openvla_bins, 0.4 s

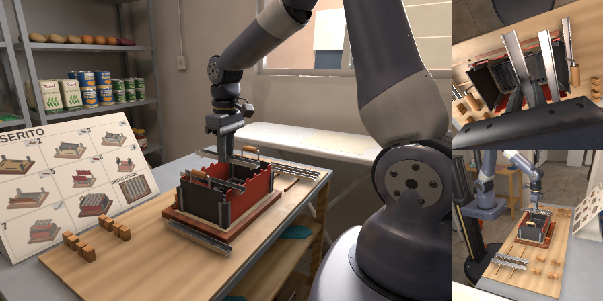R 0 16 739, 1 95 32, -58 27 -77, 22. Base. Camera 427, -1 -95 -31

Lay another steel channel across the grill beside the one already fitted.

118 141 122 128 128 128 0 128 128 128
